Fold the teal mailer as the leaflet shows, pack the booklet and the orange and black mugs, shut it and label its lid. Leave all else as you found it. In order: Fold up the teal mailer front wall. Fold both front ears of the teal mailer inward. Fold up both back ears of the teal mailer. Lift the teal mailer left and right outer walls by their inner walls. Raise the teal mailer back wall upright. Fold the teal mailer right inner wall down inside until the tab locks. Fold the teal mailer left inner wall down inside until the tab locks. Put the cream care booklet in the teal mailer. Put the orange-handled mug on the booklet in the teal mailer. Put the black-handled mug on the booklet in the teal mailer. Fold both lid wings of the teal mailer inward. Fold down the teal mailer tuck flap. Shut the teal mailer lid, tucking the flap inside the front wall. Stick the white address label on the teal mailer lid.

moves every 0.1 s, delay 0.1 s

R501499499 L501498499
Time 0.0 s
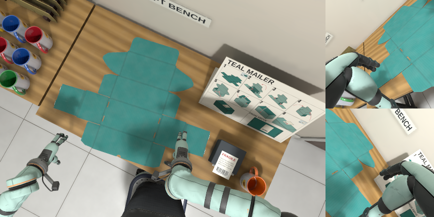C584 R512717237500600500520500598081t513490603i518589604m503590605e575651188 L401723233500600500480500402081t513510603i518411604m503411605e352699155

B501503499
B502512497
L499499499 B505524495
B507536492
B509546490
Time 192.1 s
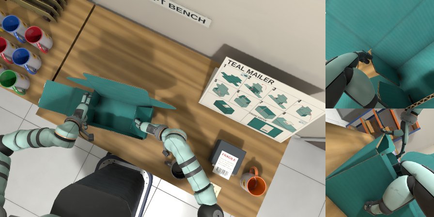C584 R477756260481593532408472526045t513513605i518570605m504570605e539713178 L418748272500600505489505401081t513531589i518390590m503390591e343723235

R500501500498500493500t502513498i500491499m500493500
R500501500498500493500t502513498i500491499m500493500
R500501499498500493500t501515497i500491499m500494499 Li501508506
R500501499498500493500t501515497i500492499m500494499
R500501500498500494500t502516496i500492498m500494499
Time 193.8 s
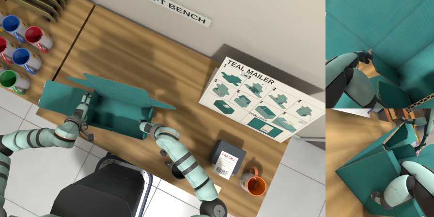C584 R481758259507596526404500527004t513533602i517549603m504549603e540705184 L418748272501600505489505401081t514531589i518390590m503390591e342723235

R498503500t504522491i500489496 Lt500499501i499509505
R498504501t504517493i500492497m500493497
R498505501t503514495i500494498m501494498
R499507500t503512496i500496499m501495498
R499508501t503511496i500498499
R499507501t503510497i500498500m500496498 Lt499500500i500508506
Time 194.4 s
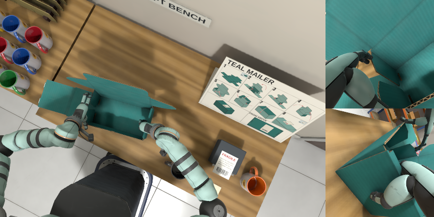C584 R481759259507596526404500527004t512532603i517548603m504548603e539706184 L418748272501600505489505401081t514531589i518390589m503390591e343723235

R500507500t502510497i500499500
R500508501t502509497
R500509501m500497499
Rt502509497i501500500
R501509501t501510497i500498499m500499501
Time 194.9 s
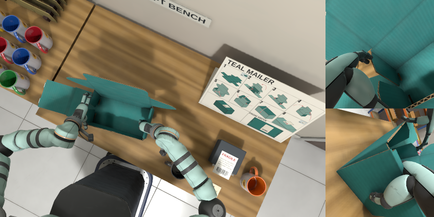C584 R480760259507597525404500527006t513530604i517549604m504548603e539706184 L418748272501600505489505401081t513531589i518390590m503390591e343723235

hold
hold
hold
R500507501t503519492i500492497m500496498 L500506500
R500506501t505530484i500485493m500491496 L500504500
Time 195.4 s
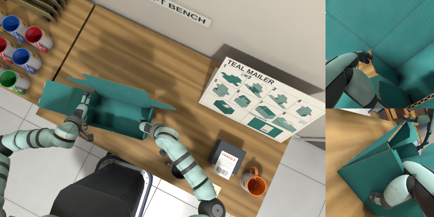C584 R480760259508597525404500528006t512530604i517548604m504548604e539706184 L418748272501600505489505401081t513531589i518390590m503390591e343723235

R500504500t505533481i499483491m500490495 L499501501
R500503500t505534480i498482491m500489495 L499498501
R499502500t505534480 L499493500
Rm501490495 L499487498i501504502
L498479498i501500500
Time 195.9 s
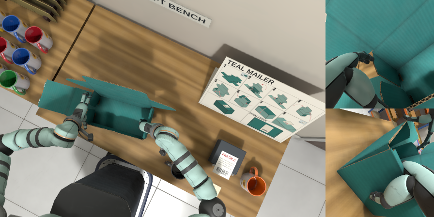C584 R480760259508597525404501528003t513531603i519547603m502547604e539706184 L417746272501600505489505401081t513531589i517396594m503390591e343723236

L496473498500502501500i500494496
L490473499503507503500i500493496
L485476501505512504500i500495496
L483482502506514505500i500497498
L483487502506515505500
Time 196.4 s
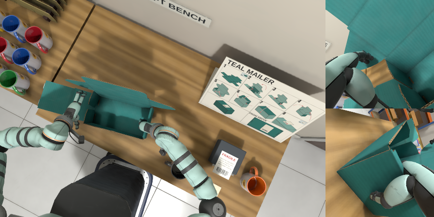C584 R480760259507597525404500527003t512531603i518547603m503547604e539706184 L413734272498600509479508403081t513531589i518391591m503390591e339717238

R500502499 L482490502506516505500
L481491503506516505500
L479492504506516504500
L477493504506517503500
L471495505505517501500
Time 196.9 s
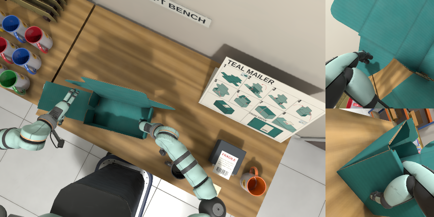C584 R480760259507597525404500527003t512531603i518547603m503547604e539706184 L403728274493597522450516415081t513531589i518390590m503390591e323709233

L465497507504516498500
L458502510503516494500e456474454
L453506512502515490500e462470452
L453506511501513489500e472464461
L457506510500512489500e482466473
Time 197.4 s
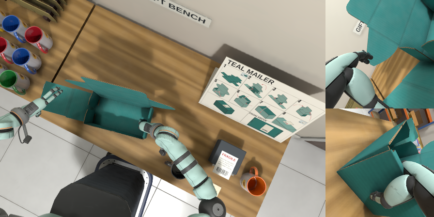C584 R480760259507597525404500527003t512531603i518547603m503548604e539706184 L383729279508595529428526435081t513531589i518390590m503390591e300694212

Rt506534480i498482490m502489494 L457506513500510489500e491498478
L454505515501510489500e500538479
L457505511501511489500
L465505508501510490500
L477504505501508494500
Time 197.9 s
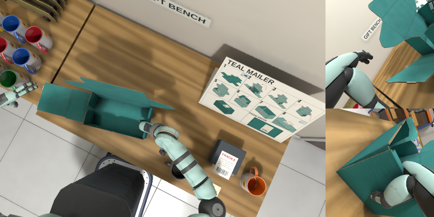C584 R480760259507597525404500527003t512531603i518547603m505548604e539706184 L358732286534591525424542451081t513531589i518390590m503390591e297699199

L491501502
L500499499500501500500
hold
L502499499500500500500
Li500501501
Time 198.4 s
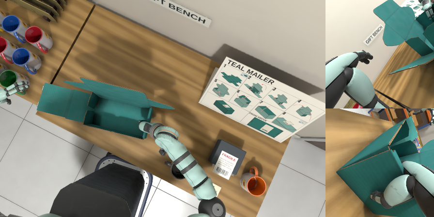C584 R480760259507597525404500527003t512531603i518547603m506548604e539706184 L352733288541588523423547456081t513531589i518390590m503390591e299705199

Lt500497504i500505505m500502502
Lt501490509i500512510m500509507
Lt501484512i500514511m500514511
Lt500483510i500514509m500515511
Rt507534480 Lt500487506i500512506m500512507
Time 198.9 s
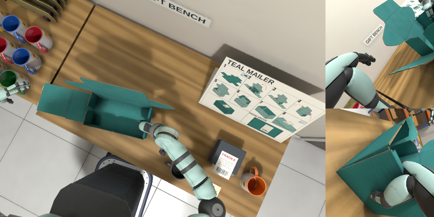C584 R480760259507597525404500527003t512531603i518547603m506548604e539706184 L352733288541588523423547456081t513523597i518399598m503396597e299705199

Lm500509504
hold
Lt500499501
Lm500501501
hold
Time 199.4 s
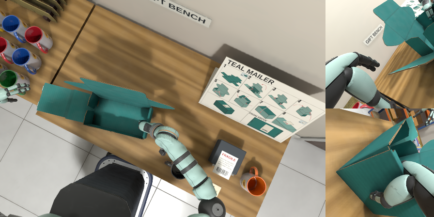C584 R480760259507597525404500527003t513531603i518547603m506548604e539706184 L352733288541588523423547456081t513510603i518410604m503410605e299705199

hold
hold
L500511495500499500500
L499525490500498500500
L500533489500498500500
L502536490500498500500
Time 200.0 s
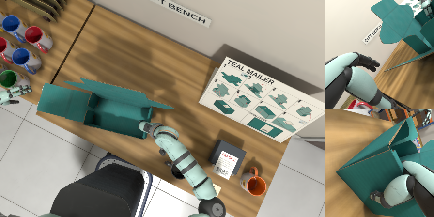C584 R480760259507597525404500527003t513531603i518547603m506548604e539706184 L352739286541588524424547455081t513511603i518410604m503410605e300709197

L509529493
L517517496e505509500
L522498498500501500500
L524480498501503499500
L527472497502504498500
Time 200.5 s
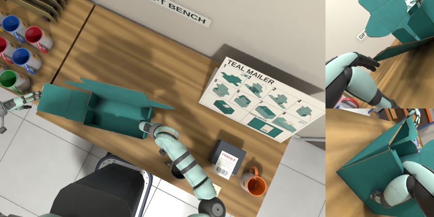C584 R480760259507597525404500527003t513531603i518547603m506548604e539706184 L358751283541588524425547454081t513511603i518410604m503410605e303716195

L530472496502504497500
L538476493503504495500
Rt508534479 L546480490504504493500
L550483489503503493500
L550486488503502494500e507504514
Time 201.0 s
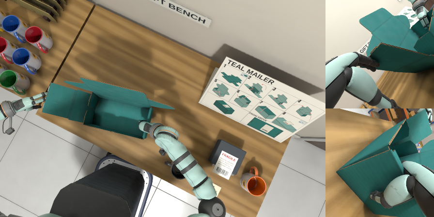C584 R480760259507597525404500527003t513531603i518547603m506548604e539706184 L377738281549584525425555462081t513511603i518410604m503410605e303715199

L550488488502502495500
L550491488501504497500
L547494488501505498500
L544498488501506499500
L540505491502510501500
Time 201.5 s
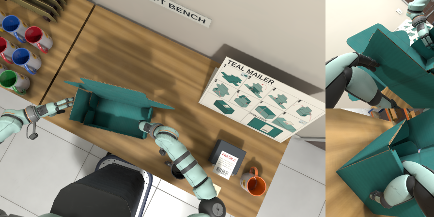C584 R480760259507597525404500527003t513531603i518547603m506548604e539706184 L404733275556579525428561468081t513511603i518411604m503410605e308715210

L536513494505513502500
L529519496506515503500
L521521497506516504500
L515522499506516506500
Rm498488493 L510522500507515509500i501501500
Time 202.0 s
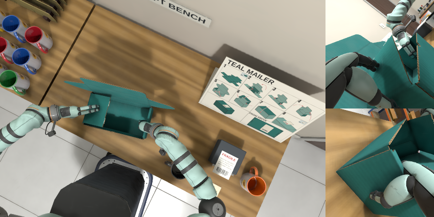C584 R480760259507597525404500527003t513531603i518547603m506548604e539706184 L422741272558580517420560492081t513511603i517410604m503410605e321724219

L505518501507513512500
L503515501507510513500
Rm502489494 L501511502506508512500t500499500
L500507502505506510500
L500504500i500502500
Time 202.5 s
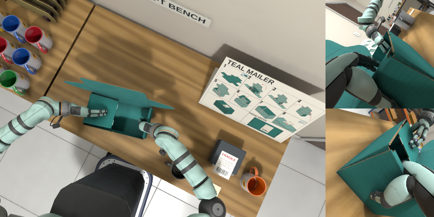C584 R480760259507597525404500527003t513531603i518547603m501548604e539706184 L424751273545588516411542518081t513511603i518410604m503410605e328723227

L500500499501501502500
Li500504501
Li500506502
Li500508503
Li500508502
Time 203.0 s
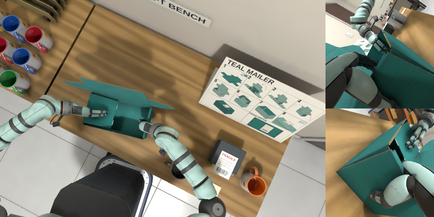C584 R480760259507597525404500527003t513531603i518547603m503548604e539706184 L424752273541590517410537522081t513510603i518413604m503410605e329721228

L501500500i500507502
hold
Li500504501
hold
hold
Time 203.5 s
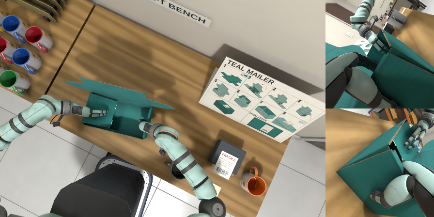C584 R480760259507597525404500527003t513532603i518547603m503548604e539706184 L424753273541590517410537522081t513510603i518420606m503410605e329722228

hold
Lt499501500i500502500
hold
Li500501500
hold
Lt500499500i500502501m500501500
L499500499500500498500i500499500m500505500
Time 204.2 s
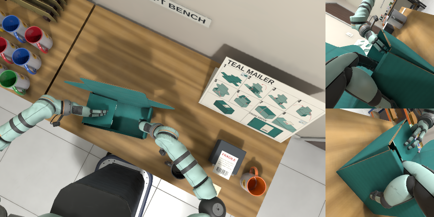C584 R480760259507597525404500527003t513531603i518547603m503548604e539706184 L424753273541590517410537522081t512511603i518420606m503410605e329722228

Rt507533480m501488494 L497503500499500496500i500497499
L496503500499500497500i500496499m500505500
L498501500m500505500
L499501500m500505500
L498501500500500501500m500505500
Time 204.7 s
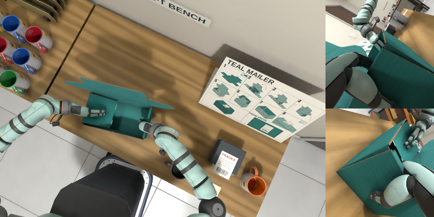C584 R480760259507597525404500527003t513531603i518547603m502548604e539706184 L423754273545588516411541521081t512510603i518415605m503416605e329723226

L498501499500500502500t500492502i500503501m500501500
L499500499501500503500t500487503i500506501m500502500
L499500500
Lt500492501i500505501
Lt500496500
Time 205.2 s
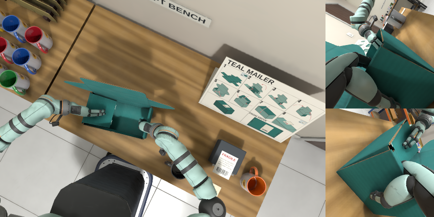C584 R480760259507597525404500527003t513531603i518547603m502548604e539706184 L422755273542589516410539522070t513501605i518417606m503419605e328723227

Lt500497500i500504501m500501500
Lm500502500
L501498499t500497500i500505500
L501498499500500499500
L500499499500500500500t500496500
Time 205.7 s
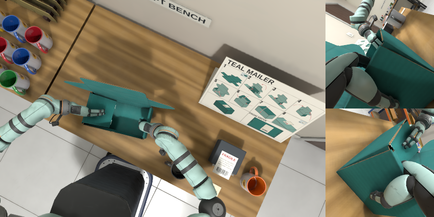C584 R480760259507597525404500527003t513531603i518547603m502548604e539706184 L422755273542589516410539521067t512499605i518419606m503420605e328723227

L499500499500500502500t500495500m500502500
L499500499501500504500i500504500
L499500500501500504500t501495500i500505500m500503500
L498500500501500504500
L498501500501500504500t501496500i500505501m500503500
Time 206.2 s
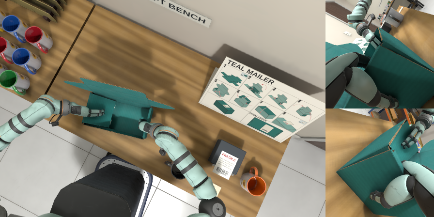C584 R480760259507597525404500527003t513531603i518547603m502548604e539706184 L422755273539590517409536522063t512496605i518421605m503422605e328722228

L498501500501500504500t500496500i500505501m500503500
L498501500501500505500t500496500i500506501m500504500
L498501500501500506500i500505500
Rt506533481i498481490m502487493 L498501499502500506500t500497500i500505500m500503500
L499500499502500506500i500505500m500503500
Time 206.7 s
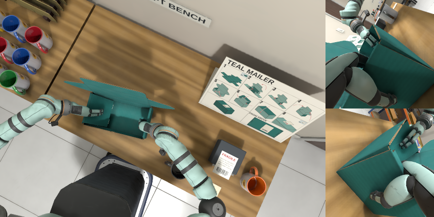C584 R480760259507597525404500527003t513531603i518547603m502548604e539706184 L420757274531593519406526522052t513490605i518425606m503426605e328719230

Lt500497500i500505500m500503500
Lt500497500i500505500m500503500
R500499499500500500500 Lt500497499i500506499m500503499
Lt500497499m500504499
Lt500496499i500506500m500505500
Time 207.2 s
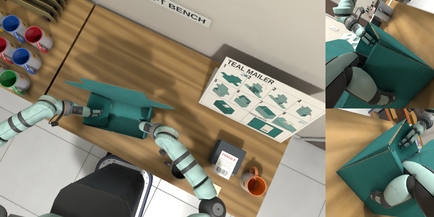C584 R480760259508597524404501527003t513532603i518547604m503548604e539706184 L420757274526594520405521523045t513487605i518429606m503429605e328718231

L500498499t500494499i500506500m500505500
Lt500493499i500507500
Lt500491499i500507499m500504500
Lt501490499i500507499m500504500
R500499499 Lt501488498i500507499m500505499
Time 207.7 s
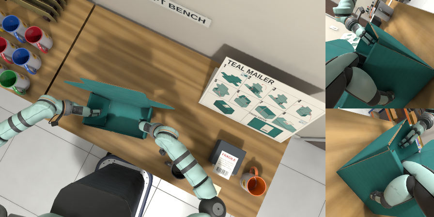C584 R480760259508597524404501527003t513532603i518547604m503548604e539706184 L420757274526594520405521523037t513484604i518434605m503435605e328717231

Lt501487498i500507499m500505499
R500500499 L500499499501500501500t501486497i500508499m500505499
R500501498 L498500499502500506500t501485497i500507499m500504500
R500503498501500501500 L497501499502500509500t502484496i500507499m500504499
R500503498 L498501499502500508500t502485496i500508498m500505499
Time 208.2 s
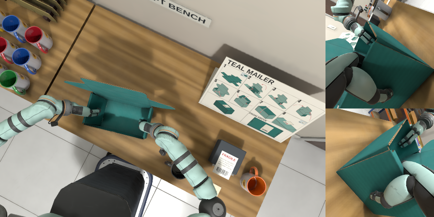C584 R480760259508597525404501527003t513531604i518547604m503548604e539706184 L419757274522595522404517523025t513478604i518441605m503441604e328716232

L499501499502500507500t502486496i499509498m500505499
L499501499501500506500t501486496i499510498m500506499
L498501500501500506500t501485495i499511497m500507499
L497502500501500505500t501484495i500513497
L496503501501500504500t502484494m501508498
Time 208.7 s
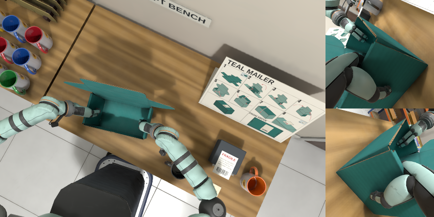C584 R480760259507597525404500527003t512531603i518547604m503548604e539706184 L418758274510596524403504523019t513474603i517442605m503442604e329713235

Lt502483493i500515496
Lt502482493m501509497
Li500517495m500510497
Lt502481493
Lt502480492i499518495
hold
Lt502478491i499519494m501511497
L497503500
L498502500t502477489i500521493m501512496
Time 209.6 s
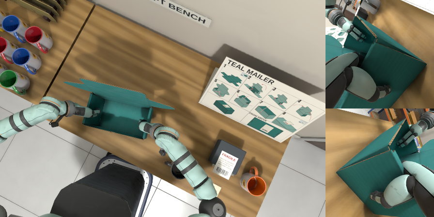C584 R480760259507597525404500527003t512531603i518547604m503548604e539706184 L418758274508596525403502523019t513473603i517441605m503442605e329713235

L497503501t502476489
Lt503475488i500521493m501513496
Ri498480489 L496503501t503474487i500522492m501513495
hold
L496504500t503473487i499523492m500514495
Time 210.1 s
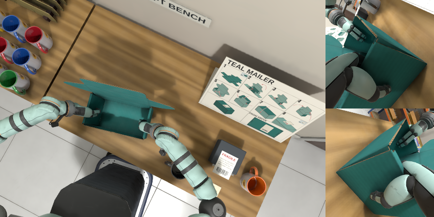C584 R480760259507597525404500527003t512531603i518547604m503548604e539706184 L418758274508596525403502523018t514472603i518442605m504442605e329713236

Lt503472486i499524491
hold
Lt503471485
Lt502475488i497521493m501513496
L496505500t501481492i497517495m501510497
L496506500t500485494i498514496m501509497
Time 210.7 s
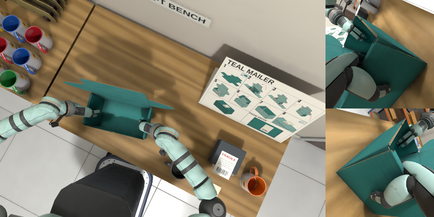C584 R480760259507597525404500527003t512531603i518547604m503548604e539706184 L418758274508596525403502523018t514472603i520442605m503443604e329713235

L496507501t500489496i500512497m500508497
L496509501t500491497i500511498m500507498
L496510501t501490497i500510498m500505499
L496510501t501491497i500509498
L496511502t501492498
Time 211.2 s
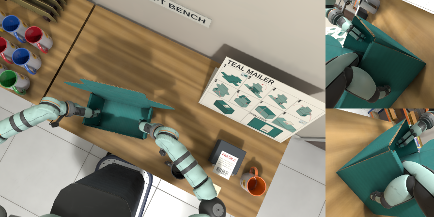C584 R480760259507597525404500527003t512531603i518547604m503548604e539706184 L418759274508596525403502523019t512473603i518441605m503441604e329713235

L496510502t501493498m500506499
L496509501i500510498
Lt501493498m500506499
L495508501
L495508501500500502500t501494498
hold
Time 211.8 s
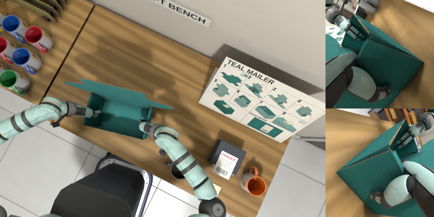C584 R480760259507597525404500527003t512531603i518547604m503548604e539706184 L418761274508596525403502523021t512473603i518439605m503440605e330714235

hold
L495506501500500500500t502490497i499512497m501508498
L495504502500500499500t503479492i499520494m501512497
L495502502500500498500t505470485i499527490m501516495
L494500502500500498500t505470484
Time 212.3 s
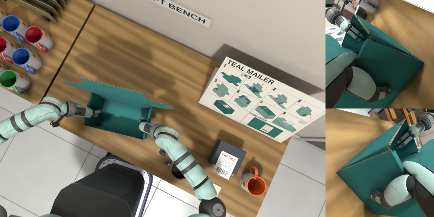C584 R480760259507597525404500527003t512531603i518547604m503548604e539706184 L418760274509597525403503524021t512473603i517439605m503440605e329714235

L494499501499500497500
L495498501t504471484i500523491
L496498501500500497500t505469483i500523491m500513496
Lt505468482
hold
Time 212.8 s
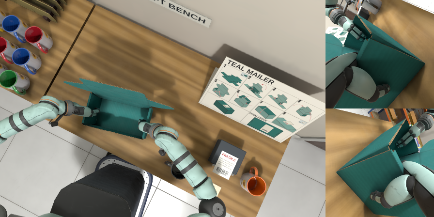C584 R480760259507597525404500527003t512532603i518547604m503548604e539706184 L417760275511597523403505523012t513471603i517447604m503446604e328714234

Lt505466481i499521491m501512495
hold
Lt504470484i499519492m501511496
L498501499500501499500t502476489i498514495m500508497
L499502499501501500500t501481491i496510496m500506497
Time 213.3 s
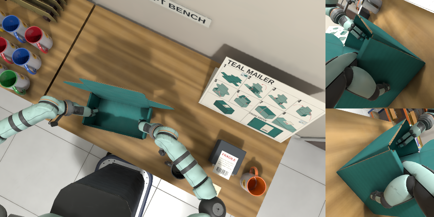C584 R480760259507597525404500527003t512532603i518547604m503548604e539706184 L417760275511597524403505522008t514469603i521450604m504449605e328714234

L499503499501501502500t501483493i493508497m500504498
L499504500501501503500t501485494i497507497
L500505500502501503500t502488495i499506498m500504499
L500506500502501504500t501489496m500503499
L500508500502501504500t501490496i499505498
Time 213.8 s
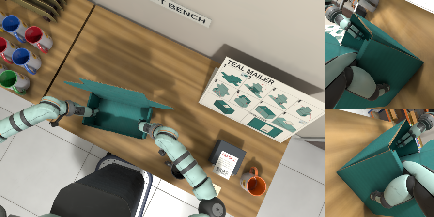C584 R480760259507597525404500527003t512532603i518547604m503548604e539706184 L417760275506597525403500522008t513469603i518449605m504448605e329713236

L500508500502500504500t501490497i499505499
L500508500501500504500t501491497i500506498m500504499
L500509500501500503500
hold
hold
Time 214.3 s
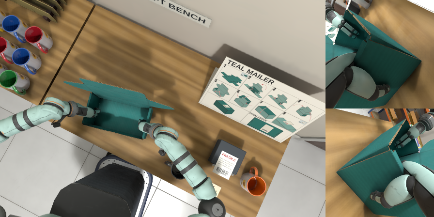C584 R480760259507597525404500527003t512532603i518547604m503548604e539707184 L417761275498596527403492522009t512471603i518449604m504449605e332712238

L498505500500501498500t502487496i499507498
L497503500500501495500t504476489i499515494m500508496
L497501501499500493500t505467481i499521490m500511494
L497499501498500491500
L496498500499501491500t505466480i499520490m501511495
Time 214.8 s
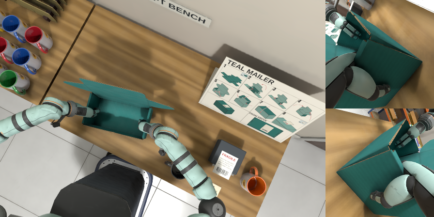C584 R480760259507597525404500527003t512532603i518547604m503548604e539707184 L417761275503597526403497522007t513471603i517451604m503451604e330713236

L497498500500501491500t505466480i500517492
L497498500
hold
Li500517491
hold
Lt504469483i500516492
L498500500501502497500t503475488i500511495m500506497
L498501500501502499500t502479491i500508496m500505498
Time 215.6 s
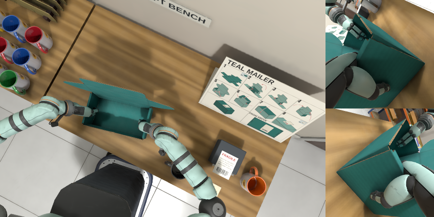C584 R480760259507597525404500527003t512532603i518547604m503548604e539706184 L417760275509597524402504522004t513469603i517454604m504453604e328713235

L498503500501501500500t501482492i500506497m500504498
L499504500502501501500t501485494i501506498m500503498
L499505499502501502500t500487495i501505498
L500506499501501502500i500505498m500504498
L500508499502501503500t500489496i500505498
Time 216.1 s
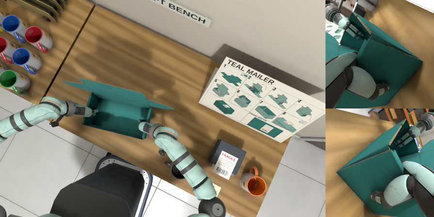C584 R480760259507597525404500527003t512532603i518547604m503548604e539706184 L417760275504597525403499522005t513469603i518452604m504451604e329713236

L500509499502501504500t500490497i500504499m500503499
L500509499501501504500t502490497m500502500
L500509500t502490497
L500508500502500501500
hold
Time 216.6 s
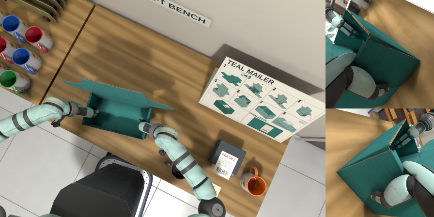C584 R480760259507597525404500527003t512532603i518547604m503548604e539706184 L417761275499597526403492523006t512470604i518452604m503452604e331712238

hold
R502503499501499500500 Lt502486495i499506498m500503499
R502502499t507532481i499480488m501486492 L499506500500500499500t504475489i499514494m500507497
R502502500501499501500 L499504500500500498500t506467481i499520490m501510495
R502501500501498501500m500487493 L499503500500501497500t506467480i499520489
